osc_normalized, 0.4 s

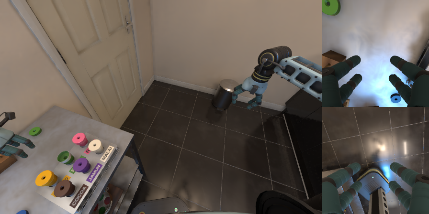R 475 -444 980, 1 -1 -100, -64 -77 1, 48, tips 19 -32 131, 19 32 132, -19 32 131, -19 -32 131. L 385 499 944, 0 -1 -100, -25 -97 1, 48, tips 19 32 131, 19 -32 131, -19 -32 131, -19 33 131. Base. Head -8 50. Camera 123 -4 1422, 64 -9 -76, -14 -99 0

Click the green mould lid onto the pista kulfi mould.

[0.021, -0.024, -0.021, 0.004, 0.006, 0.000, 0.13, 0.000, 0.000, 0.000, 0.000, 0.000, 0.000, 0.000, 0.000, 0.000, 0.000, 0.000, 0.000, 0.020, -0.023, 0.004, 0.004, 0.007, 0.000, 0.14, 0.000, 0.000, 0.000, 0.000, 0.000, 0.000, 0.000, 0.000, 0.000, 0.000, 0.000, 0.000, 0.260, -0.117, -0.260, 0.000, 0.000]
